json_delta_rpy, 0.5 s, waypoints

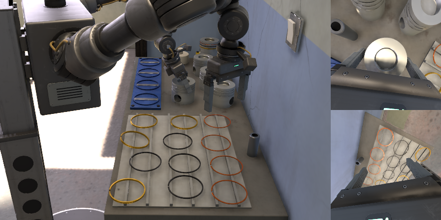R 418 -402 272, 0 0 -100, -97 -26 0, 110. L 545 144 67, 42 -2 -91, -5 -100 0, 110. Base. Camera -39 -1139 700, 32 82 -47, 93 -36 2

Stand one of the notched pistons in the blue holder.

{"right": {"position": {"x": 0.0, "y": -0.1, "z": -0.1}, "rotation": {"roll": -0.1, "pitch": -0.1, "yaw": 0.6}}, "left": {"position": {"x": -0.2, "y": -0.2, "z": 0.3}, "grip": 0.75}, "base": {"forward": -0.2, "left": 0.0, "turn_left": -0.1}}
